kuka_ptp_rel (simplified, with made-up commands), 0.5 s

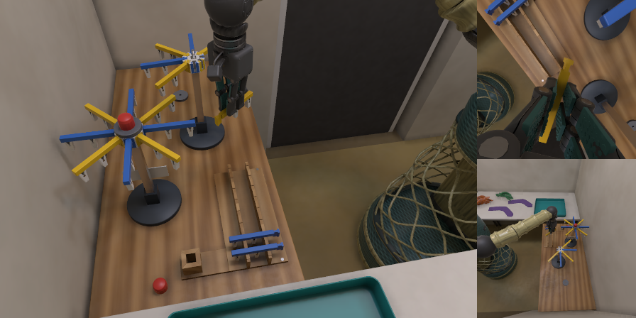R joints 126 33 52 81 123 81 7, 853 -234 1010, -1 0 -100, 46 -89 -1, 11. Torso joints 504. Base. Camera 1056 314 1497, -24 -60 -76, -93 37 0

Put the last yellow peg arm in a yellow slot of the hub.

PTP_REL {A1 5.56, A2 1.24, A3 -6.68, A4 -2.13, A5 4.41, A6 1.13, A7 34.22}
GRIP(0.4)
